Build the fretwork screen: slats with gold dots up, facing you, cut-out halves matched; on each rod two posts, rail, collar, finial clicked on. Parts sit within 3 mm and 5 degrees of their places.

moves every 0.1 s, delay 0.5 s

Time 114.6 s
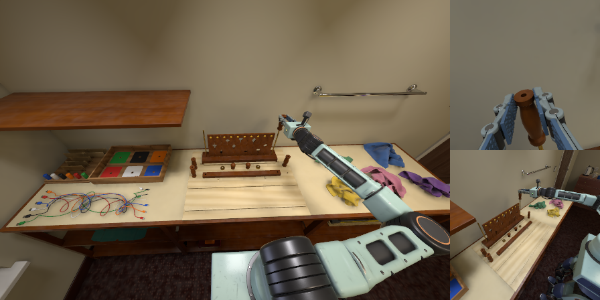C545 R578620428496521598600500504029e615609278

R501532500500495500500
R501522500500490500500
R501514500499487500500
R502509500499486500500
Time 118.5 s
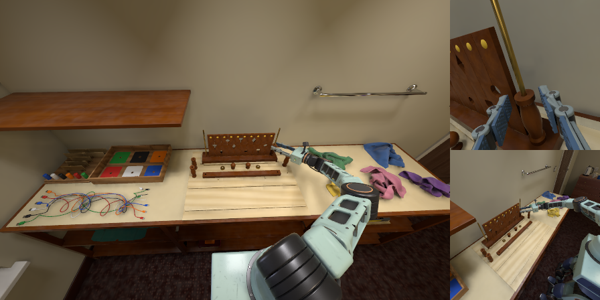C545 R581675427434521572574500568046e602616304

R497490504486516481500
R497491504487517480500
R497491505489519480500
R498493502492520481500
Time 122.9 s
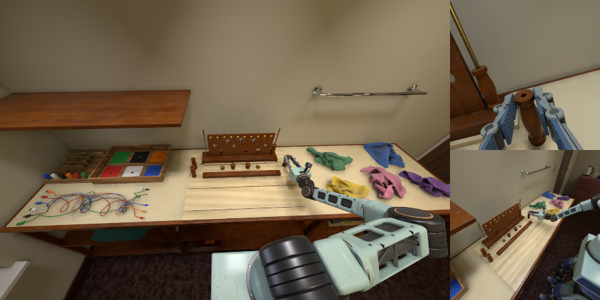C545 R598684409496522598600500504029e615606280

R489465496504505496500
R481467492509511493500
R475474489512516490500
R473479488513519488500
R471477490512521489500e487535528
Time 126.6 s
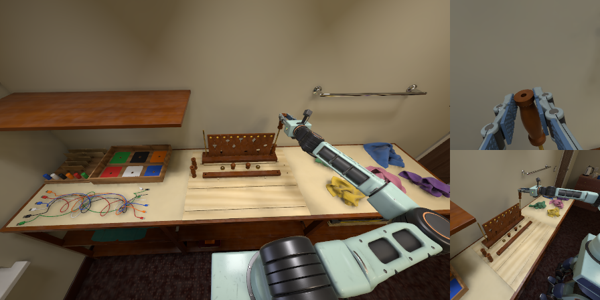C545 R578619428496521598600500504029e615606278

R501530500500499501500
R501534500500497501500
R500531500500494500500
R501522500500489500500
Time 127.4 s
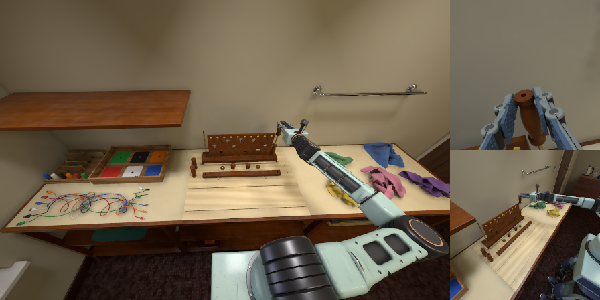C545 R578633428492521597600501508029e614615276

R502505501500485500500
R502506501500485500500
R502506501500485500500
R502507501500485499500
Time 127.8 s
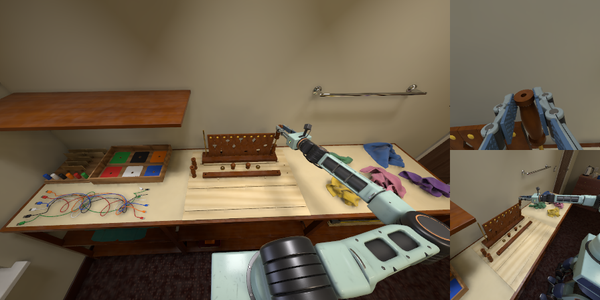C545 R579638428470521593595501530029e616603278

R501509501500485499500
R501516501500488500500
R501522501500492500500
R500522500
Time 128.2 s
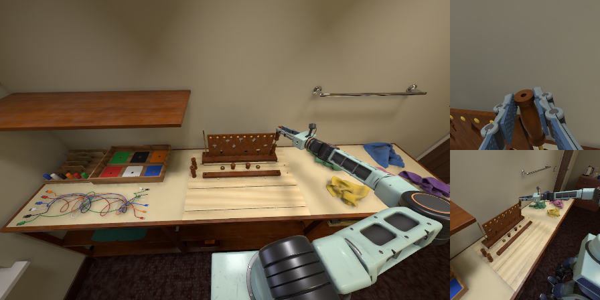C545 R580640428452521585587501549029e614596284

R500518500
R500510500
hold
hold
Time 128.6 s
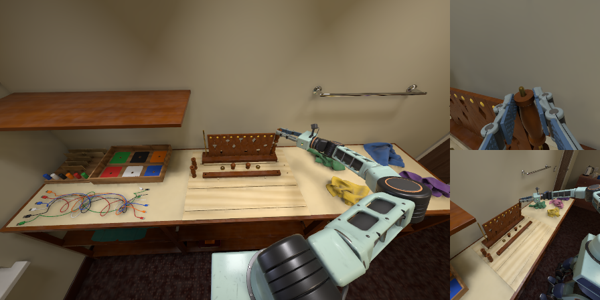C545 R581647428435521573574500567029e609598298

R500500500500499500517
hold
hold
hold
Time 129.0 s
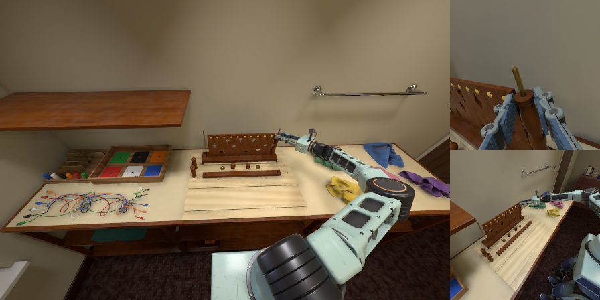C545 R581652428435521573574500567029e608602299

hold
hold
R502499498
R511498488
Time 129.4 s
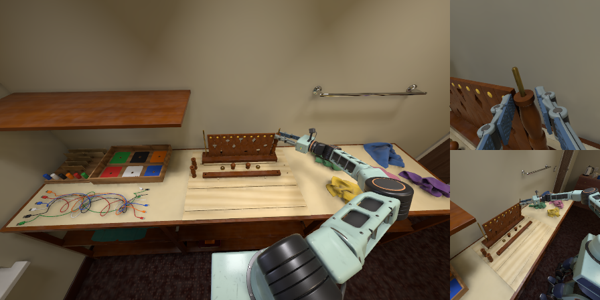C545 R581652428434521572574500568046e608602299

R517496477499500499500
R500494474496500494500
R474494476493499489500
R456496480491498485500
R450498483490498484500e492443499
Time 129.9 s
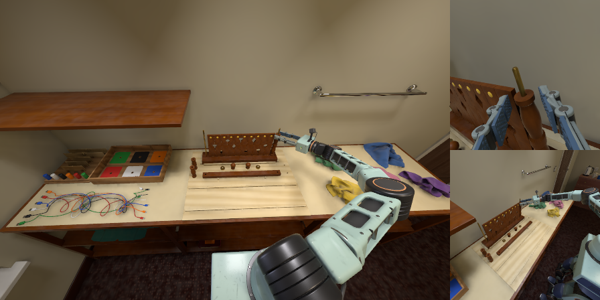C545 R583652426434521572574500567046e609601297

R448500485490498484500e484444507
R446500486491498484500
R446499487492499484500
R448500488492501486500
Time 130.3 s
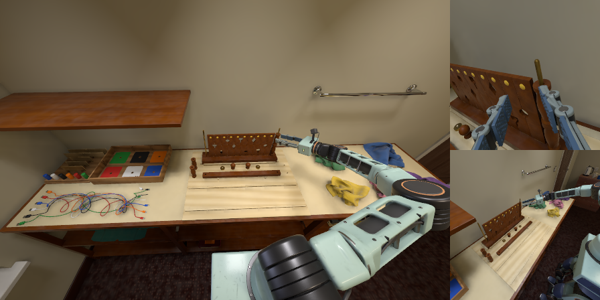C545 R575649416438537569573495568046e612584289

R447501489494503487500
R446502490496505488500
R448502491497508490500
R448502492499510491500
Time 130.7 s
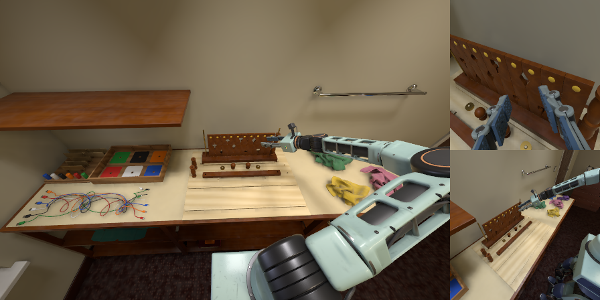C545 R552649410449559562570487570046e602559294

R447503494502512492500
R447504495504514493500e446489530
R448506494505516495500e448501534
R448508492507516497500e454514536
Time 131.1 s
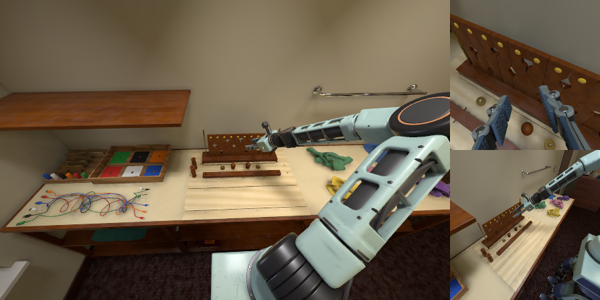C545 R528649406465571562573479565046e581540305

R449512489509514500500e458526538
R451513487510512502500
R453515482511511505500
R454518478513509507500
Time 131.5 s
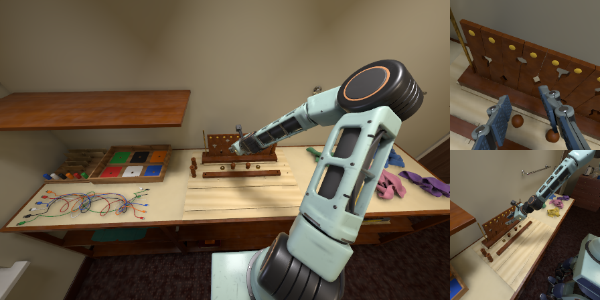C545 R507651404484570569581469550046e564535314

R456520476514507509500
R458522475514505511500
R460523474514504513500
R461525473514503514500
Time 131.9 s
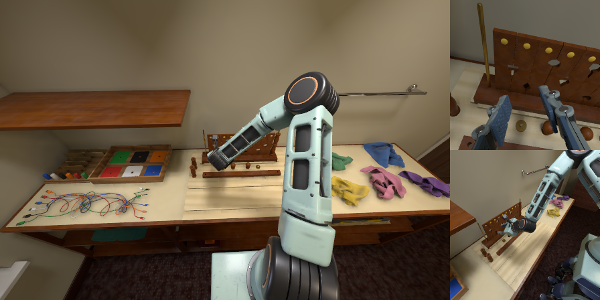C545 R482657397499559581591466525046e540549334

R462526476514503515500
R464527480512503514500
R473524492509502511500
R483519502506501508500
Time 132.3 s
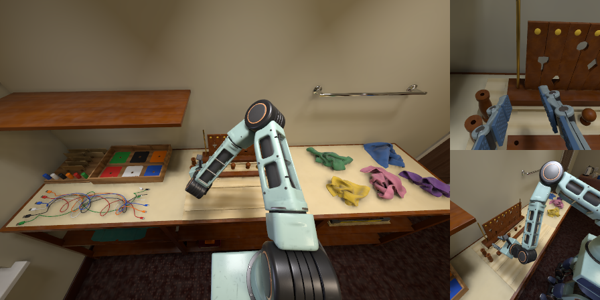C545 R463667385499541591597478511046e519573344

R491511504503500504500
R497503502
hold
hold
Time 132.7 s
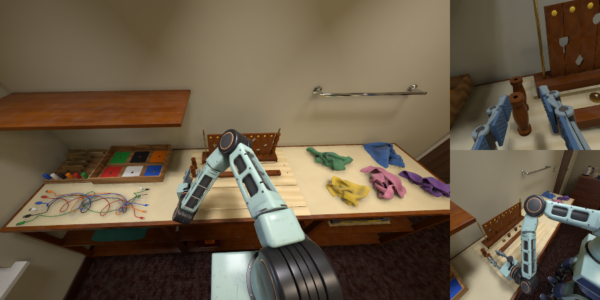C545 R448678377497523597600496504046e502598343

R500503511
R499505521
R499505522
R499505517
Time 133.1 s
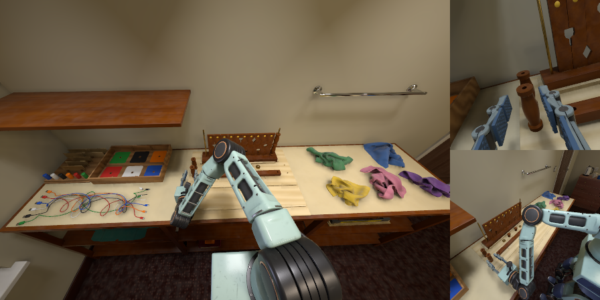C545 R446681378496520598600500504046e499602343

R500503509
hold
hold
hold
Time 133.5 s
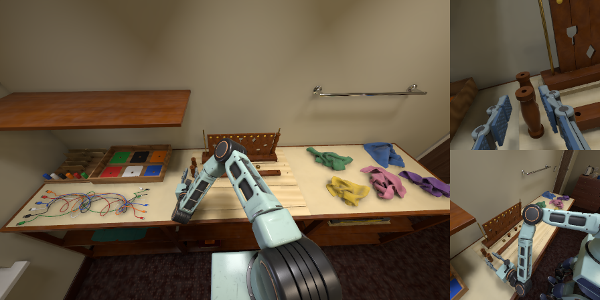C545 R445683385496521598600499504046e501602343

R500500500500500500474
hold
hold
hold
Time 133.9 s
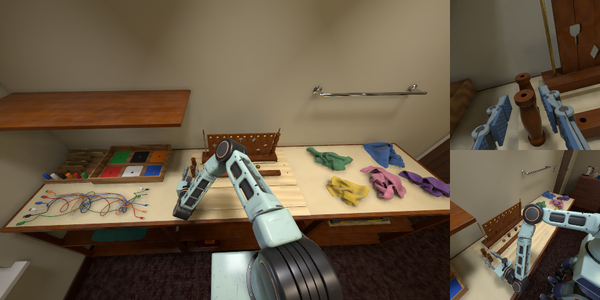C545 R445684388496521598600499504046e501602343

hold
hold
hold
hold
R500497500
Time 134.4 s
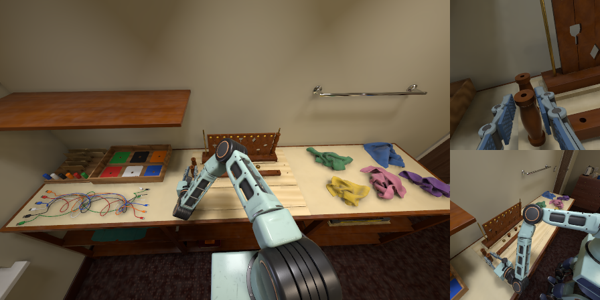C545 R445684388496521598600499504029e501602343

R500485500
R501471501
R505460506500498501500
R510453511501495501500
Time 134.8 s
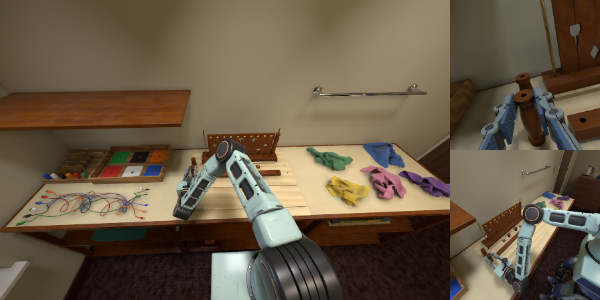C545 R445684388496521598600499504028e501602343

R515453515501493501500
R517455518501493502500
R518457521501493502500
R520457523501493501500e536451489
